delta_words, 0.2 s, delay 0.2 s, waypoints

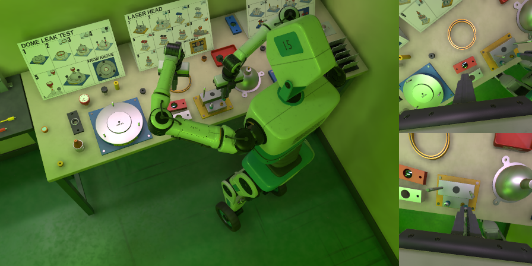R 197 1546 922, 0 100 0, 93 0 38, 8. L -43 1458 908, 0 100 0, 100 0 -5, 0. Base. Camera 2506, 4 91 42, 100 -5 0

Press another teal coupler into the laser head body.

R left 8 down 17 near 7 tipaway 0 close 8 L right 0 tipaway 0 open 1 B500500500
